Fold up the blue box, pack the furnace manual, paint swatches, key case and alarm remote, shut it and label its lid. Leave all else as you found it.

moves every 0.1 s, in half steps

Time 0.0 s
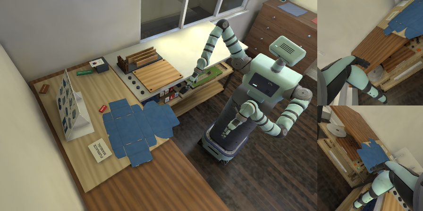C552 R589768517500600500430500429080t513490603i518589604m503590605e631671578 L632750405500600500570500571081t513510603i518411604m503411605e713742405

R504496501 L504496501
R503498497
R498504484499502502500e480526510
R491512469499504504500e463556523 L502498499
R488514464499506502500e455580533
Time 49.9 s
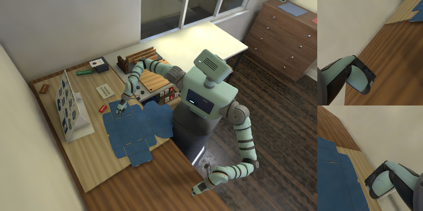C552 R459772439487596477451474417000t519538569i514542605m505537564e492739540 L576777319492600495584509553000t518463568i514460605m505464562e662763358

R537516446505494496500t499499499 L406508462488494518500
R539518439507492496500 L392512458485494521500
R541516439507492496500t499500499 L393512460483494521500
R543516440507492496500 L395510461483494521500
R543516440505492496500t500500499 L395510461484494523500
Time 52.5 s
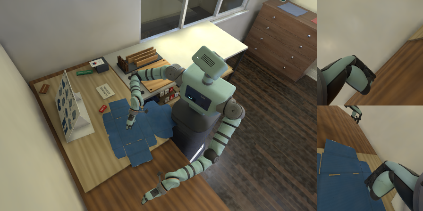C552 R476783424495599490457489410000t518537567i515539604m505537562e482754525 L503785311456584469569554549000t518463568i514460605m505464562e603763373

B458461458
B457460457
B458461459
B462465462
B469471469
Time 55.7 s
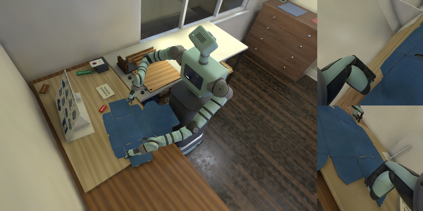C552 R471801490495600493441491420000t518537567i515539604m505537562e501763585 L475802374452585478577553535000t518463568i514460605m505464562e582764417

R504498501
hold
hold
hold
R502498499 L502498501
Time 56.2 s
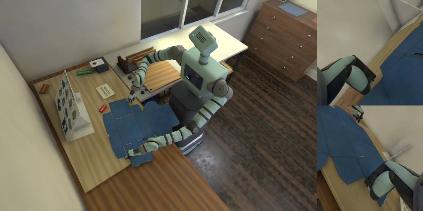C552 R471802490494600493441491420000t518537567i515539604m505537562e501764585 L475802374452585478577553535000t518463568i514460605m505464562e582764417

R502504499 L502504501
R502508499 L502506501
R502508501 L503506503
R502508501 L502508501
R502508499 L502508501
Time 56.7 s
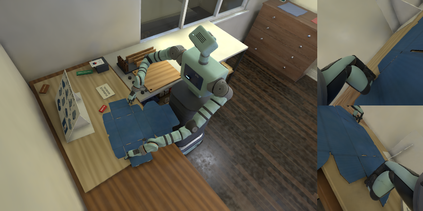C552 R471804490494600493441491420000t518537567i515539604m505537562e502765585 L475805374452585478577553535000t518463568i514460605m505464562e581763418

R502496499 L502496501
R502496501
hold
hold
Li500499500
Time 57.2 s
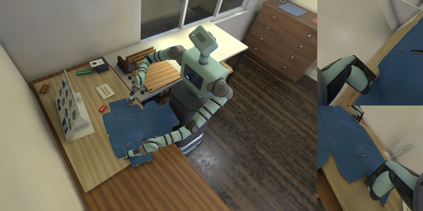C552 R471804490494600493441491420000t518537567i515539604m505537562e501765585 L475804374452585478577553535000t518463568i515460604m505464562e581763418

Ri500502501
hold
R499496498 L504496507
R496496495498498501500 L508494512500502500500i500499500
R498496492496498501500 L508494514
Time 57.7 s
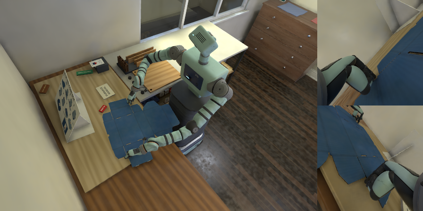C552 R471804489494600492441490420000t518537567i515541605m505537562e501764585 L475804376452585479578553534000t518463568i515462604m505464562e582765418

R497498490496500501500 L508496512
R497498488497500503500i500499500 L506496513500502500500i500499500
R499498490497500503500 L506498513501502498500
R500498492 L505498509
L504498505
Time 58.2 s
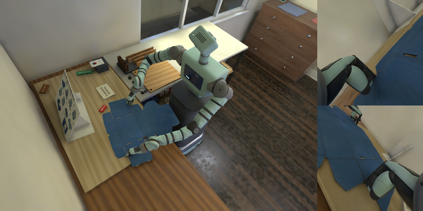C552 R470804487493599490442487420000t518537567i515538604m505537562e501766583 L476804378453586480579552534000t518463568i515461604m505464562e584767419

R502498499
Ri499502501
Li499499500
Ri499503501 B499505500
Ri499504501 B498516500
B497529500
Ri499505501 B495541501
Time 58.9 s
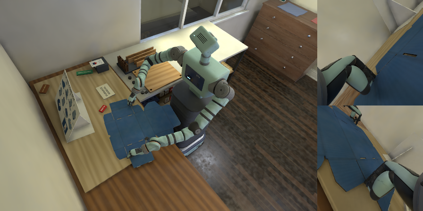C552 R472804485493599489441487420000t518537567i515538604m505537562e506766578 L479804376453586479579551534000t518463568i515461604m505464562e589767414

Ri499504501 B494551501
Ri498507502 Li499498500 B494557500
Ri499505502 B493558500
Ri499505502 B493556501
Ri499505501 B494550501
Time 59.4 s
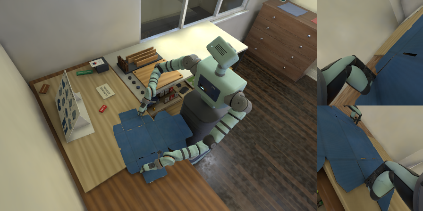C552 R496804459493599490442487420000t518537567i514541605m505537562e527766556 L503805351453586480579552534000t518463568i515461604m505464562e610767392

Li500498500 B495542500
Li500499500 B496530500
Ri499504501 B498516500
Li500499500
Li500499500
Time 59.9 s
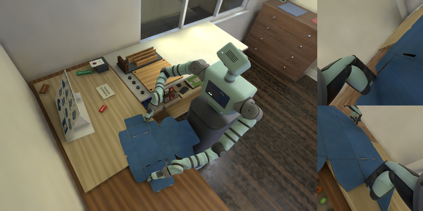C552 R506804449493599490442487420000t518537567i514541605m505537562e537766546 L513804341452586480578552534000t518463568i515462604m505464562e620767382

Li500499500
Li499500500
Li499498501
Li500499501
Li500498501
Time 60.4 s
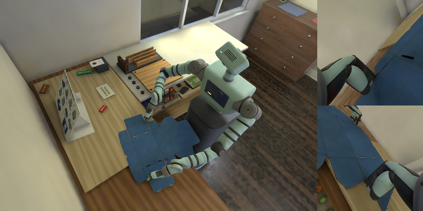C552 R505804450493599490442487420000t518537567i514541605m505537562e537766546 L512804341453586480579551534000t518463568i515461604m505464562e620767382

hold
hold
Ri499503501
R496496501499502502500 L511498503
R485498504495504505500 L525502507501500498500
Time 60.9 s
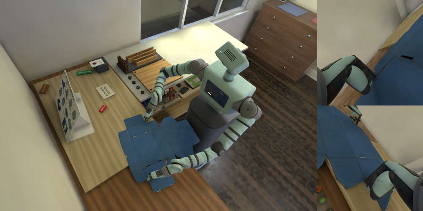C552 R505804450493599489442487420000t518537567i514541605m505537562e537766546 L512804341453586480579551534000t518463568i515460605m505464562e621768382

R473498506493506506500i500501500 L536504510503502495500
R466498505491506507500 L545500512502502493500
R463498502492506509500 L551498517504502491500
R461498501493506506500i500501500 L554496520504504491500
R455498496493506506500i499505501 L555498526504504491500
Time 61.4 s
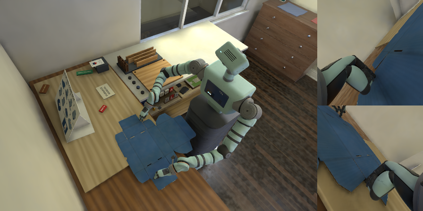C552 R496804451486598483438478424000t518537567i514542605m505537562e538766547 L524805345458589482582546534000t518463568i515459605m505464562e633775381

R454498492493506506500i499500500 L559498531506504490500
R456498490493506506500i500499500 L560498537507504488500
R454498486493504506500i500498500 L563496538505506488500
R453498482494504508500i499503501 L563496545505506488500
R454498478494506508500i500501500 L560498551506506486500
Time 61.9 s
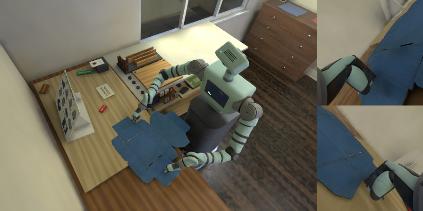C552 R481804447480595478436470429000t518537567i514542605m505537562e535767541 L542805356468594488588535532000t518463568i515459605m505464562e649782383

R455496473491504507500i500498499 L560498556506508486500
R458496468492502509500i500499500 L557498561506510486500
R462496463494502508500 L554498566506510484500
R466496460494502508500 L551498569505512482500
R470498459494502508500 L546498572506512477500
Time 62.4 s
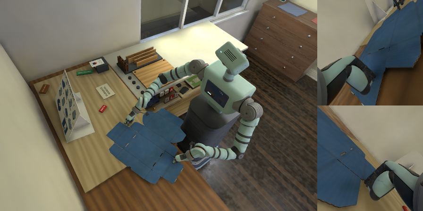C552 R469804437474592472437462433000t518537567i515539604m505537562e532768529 L558805374481598494595520525000t518463568i515459605m505464562e659785386

R473498456493502506500 L540498574507512475500
R478498452493500506500 L535502578507514475500
R484496451493500506500i500502501 L529510579506516476500
R488496451495500505500 L524512578504518476500
R492496450495498505500 L520504577502522479500
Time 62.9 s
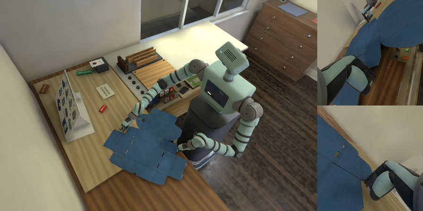C552 R463804425469589467438455435000t518537567i515539604m505537562e531767514 L567807393500600500599500514000t518463568i515460605m505464562e658787390

R496498451495498505500 L516502579503524482500
R501496452495498505500 L511500576502524485500
R506496455i499501500 L508498571501522487500
R509496458497498503500 L505496567500518492500
R510496462 L502496564500516494500
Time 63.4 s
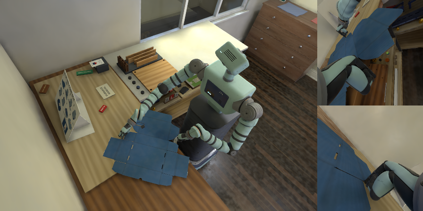C552 R463804410467587463442450436000t518537567i514540604m505537562e532766502 L570807415515599498599485492000t518463568i515460605m505464562e652789394

R512496463499498502500 L500496558501514496500
R512496468499496502500 L500498550501512496500
R513496471i500499500 L498498544501510498500
R511496480498498501500 L497496532500508500500
Ri500499500 L500496515
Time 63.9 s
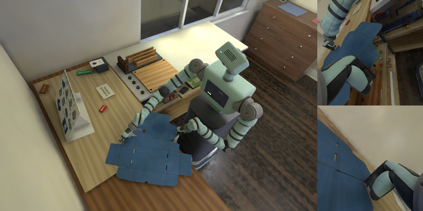C552 R465804402467586461444449435000t518537567i514541605m505537562e534765494 L569807428517598496597482482000t518463568i515460605m505464562e646789399

R504496499
L502498501
hold
hold
L510462485501496502500
L515428467502492506500
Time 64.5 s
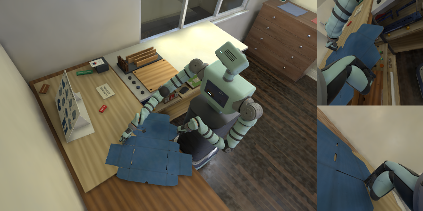C552 R465804402467586461444448435000t518537567i514541605m505537562e534765494 L571802426516599497597484483000t518463568i515460605m505464562e646789398

L510440439499488511500
L501466415498482513500
L495480402498478513500
L494484400498478515500
L495486402497480518500
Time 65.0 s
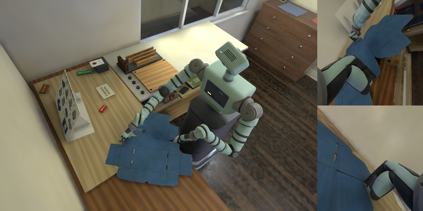C552 R465804402467586461444448435000t518537567i514541605m505537562e534765494 L569794401504600498600497501000t518463568i515460605m505464562e652786389

L495488402496478516500
Ri500499500 L494490400496478516500
L495494402497478518500
L497502401497478518500e525498493
L497510403496478516500
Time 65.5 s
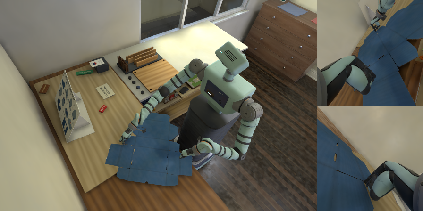C552 R465804402467586461444448435000t518537567i514541605m505537562e534765494 L567794373489599495597512521000t518463568i515460605m505464562e660784384

L498516405496478516500
L498520405497478518500
L498522405497478518500
L500522411498480515500
L502512448498488509500
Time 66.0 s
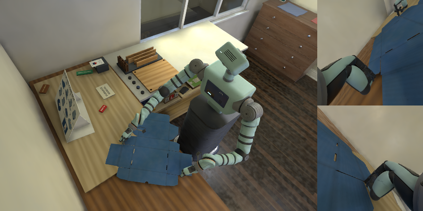C552 R465804402467586461444448435000t518537567i514540605m505537562e534765494 L566800348477597491589525539000t518463568i515460605m505464562e665783382

L502502485
Ri500499499
hold
Ri500497499
Ri500499500
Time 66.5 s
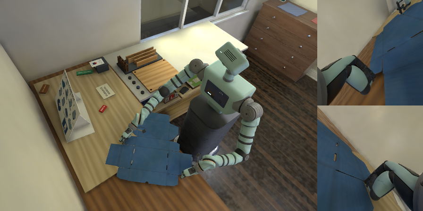C552 R465804402467586461444448435000t518537567i515540604m505537562e534765494 L566800347477597490588526540000t518463568i515460605m505464562e665783382

Ri500498500 L499498502
hold
Ri500499500 L499498504
hold
Ri500501500 L501496502
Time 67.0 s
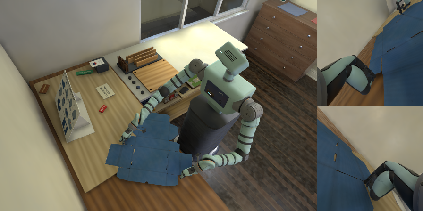C552 R465804402467586461444448435000t518537567i515539604m505537562e534765494 L566800347477597490588526540000t518463568i515460605m505464562e664783382

hold
R504496501 L501510504
R506496500i499502501 L500534506
R509496502i499502501 L496538509500502500500
R511496501502498499500 L494518510
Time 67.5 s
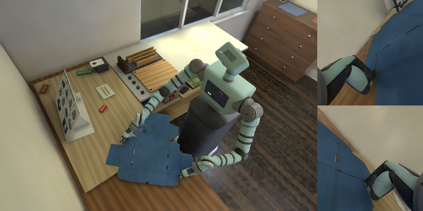C552 R466804402467586461444449435000t518537567i514542605m505537562e534765494 L565806348477597490589525539000t518463568i515460605m505464562e665785384

R510496499i500498499 L496502509
R508496500 L494496510500502500500
Ri500498499 L499496517
R501496502i501496499 L504496530501504498500
R495496504 L509496547502508493500
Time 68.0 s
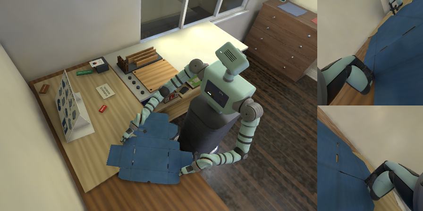C552 R467804401467586461444449434000t518537567i514541605m505537562e534766495 L565807354478597491590524536000t518463568i515461604m505464562e665785386

R493496504498502501500i501495498 L513496561504510491500i499499500
R491496505i500497499 L514496571504510486500i499498501
R490498503498502501500 L512494580505512482500
R492498502i500499499 L512496586507514479500i499499501
R494496502 L510496587507516479500i499498501e478508517
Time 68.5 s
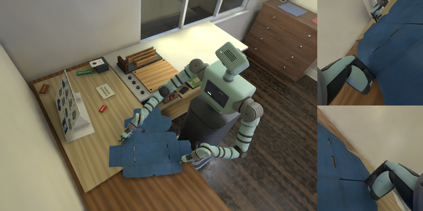C552 R464804402466586461444448436000t518537567i515539604m505537562e534764493 L569806374492600497596508527000t518463568i515462604m505464562e665787389

R497496503i500499499 L506496567506512484500i499497501e477506515
Ri500499499 L503496532504506491500
R501498502501500502500i500499499 Li499495501
hold
Ri500501500
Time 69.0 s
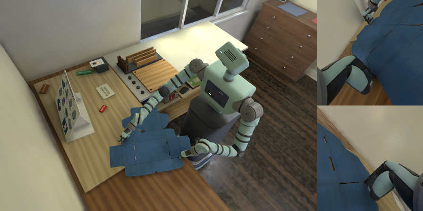C552 R463804402465585461444448436000t518537568i515538604m505537562e533763492 L570806381498600500597502523000t518463568i515461604m505464562e662788391

Ri500502500 Li499495501
L501498512499502498500
Ri499502501 L503498532500506494500
R501498502i499500500 L503496553503512489500i499494502
Ri499502500 L503496570502518487500
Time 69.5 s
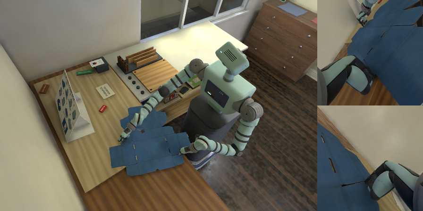C552 R463804402465585461444448436000t518537567i514540605m505537562e533763492 L570806389504600501599496516000t518463568i515460604m505464562e660789392

L502498580502522487500
R502496501 L502500587502524487500
R504496501i500501500 L500500587501524487500
R508496500 L499498584501524489500
R508498500i499502500 L497498578502522491500
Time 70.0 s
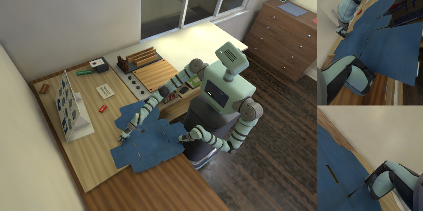C552 R463804402465585461444448436000t518537567i514541605m505537562e533763492 L571807409514599499599486497000t518463568i514460605m505464562e653790398

R509498502 L496496572500518494500
R511498501 L495496564499514496500e473496501
R510496499 L498498552499512498500i499496501e478492490
R508496500 L499498542502510499500
R507498502501498498500 L497496534502508499500
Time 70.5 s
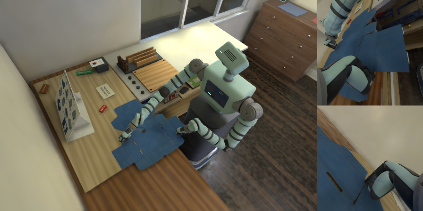C552 R465804402466585461444448435000t518537567i514541605m505537562e534765493 L570807426517598497597483483000t518463568i514458605m505464562e647790400

R507498502i500501500 L498496523
R504498501500500500500 L501498510500502500500i499498501
Ri500499500
Li499499500
hold
R502498501i500497499
Li500501500
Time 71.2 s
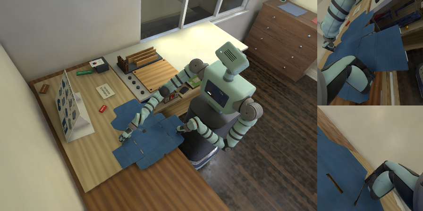C552 R465804402466586461444449435000t518537567i514542605m505537562e534765494 L569807428517598497597482481000t518463568i514459605m505464562e646790401

L501498498
Ri500496499 Li500499500
hold
Ri501496499
Li500498501
R502494501 L504492501i500498501
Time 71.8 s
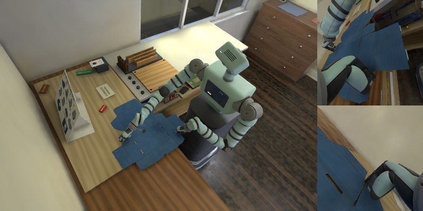C552 R465804402466586461444448435000t518537567i514541605m505537562e534765494 L569807428517598497597482481000t518463568i515460604m505464562e646790400

R494468502i500496498 L512468499i500499500e490494488
R487438504i500496498 L518440499e480482466
R488424503i500501500 L515426500e466478468
R494426502i500501501 L508426500i500501500
R499454502 L504454501i500502500
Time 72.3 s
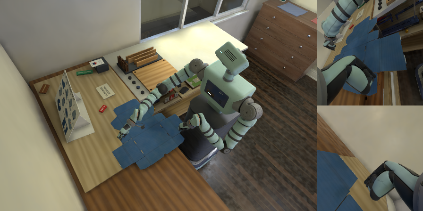C552 R463790402466586461444449435000t518537567i515539604m505537562e529760497 L572792427517599497597483481000t518463568i515460605m505464562e640786395

Ri500500501 Li500501500
R502494499i500501500 L502496501i500499500
Li500499500
hold
hold
Ri499501501 L502496501
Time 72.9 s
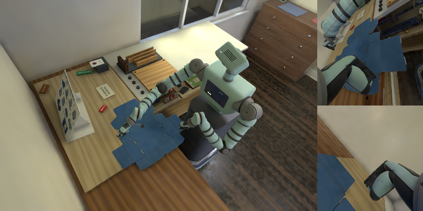C552 R462788402466586461444449435000t518537567i515538604m505537562e529760497 L572791427517598497597482481000t518463568i515462604m505464562e639786395

hold
Li500499501
Ri500502501
hold
Li499498501
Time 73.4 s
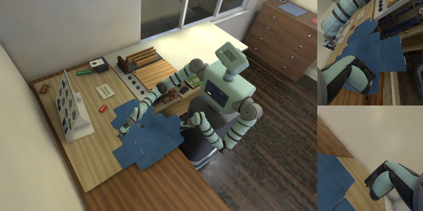C552 R462788402466586461444449435000t518537567i515541605m505537562e529760497 L572790428517598497597482481000t518463568i515461604m505464562e639786395

B499496500
B495486500
B491472501
B487459501
B485451501
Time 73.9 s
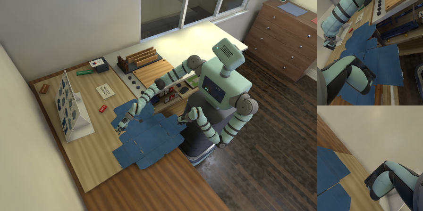C552 R458788415466586461444449435000t518537567i515541605m505537562e525760509 L568791441517598497597483482000t518463568i514460605m505464562e635786406

B484449501
L502498499 B485452500
B488461500
B492474501
B496488500
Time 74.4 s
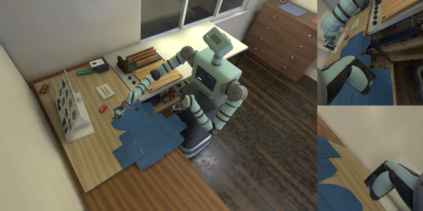C552 R450788436467586460444448435000t518537567i515541605m505537562e517760530 L560790462518598496597482482000t518463568i514460605m505464562e627786428

hold
hold
hold
hold
hold
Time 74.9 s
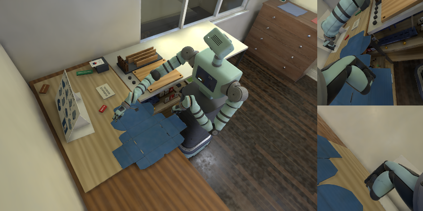C552 R450788436467586461444449435000t518537567i515541605m505537562e516760531 L560791462517598497597482482000t518463568i514460605m505464562e627786429

hold
hold
hold
Lt501499501i499496501
Lt510490505i498479504m500499512
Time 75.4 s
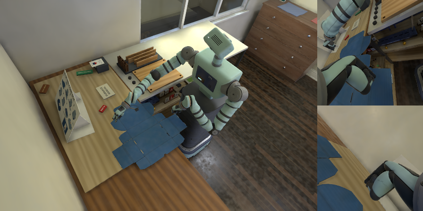C552 R450788436466586461444449435000t518537567i515541605m505537562e516760531 L560791462517598497597482482000t518462568i514459605m505464563e627786429

Lt521477507i499450499m499479536
Lt526467502i503432483m498436539
Lt521463493i507442476m499411510
Lt510469486i508467479m500428487
Lt502482488i507485487
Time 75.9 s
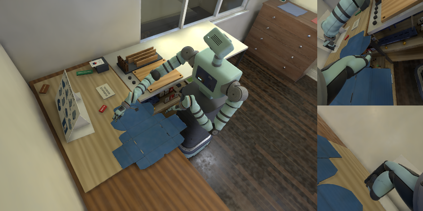C552 R450788436467586461444449435000t518537567i515541605m505537562e516760531 L560791462517598497597482482025t551421569i519386589m503382595e627786429

Lt497491492i504496495
Lt497497498i502497496m500497497
Rt501501501i499503501m500500501 Lt498499500
Rt510510505i498520504m499501512
Rt521523507i500549499m498521536 Li500499499
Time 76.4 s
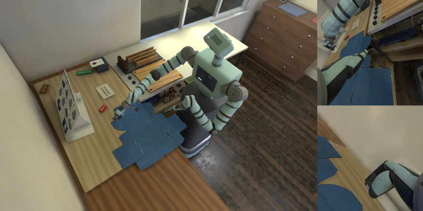C552 R450788436467586461444449435000t523542571i513551607m505536570e516760531 L560791462517598497597482482025t547413563i522380582m503371586e627786429

Rt526533503i505569482m498563539
Rt521537493i508558476m499589510
Rt510531486i508536476m500572487
Rt502519488
Rt499508493i502505494m501510490
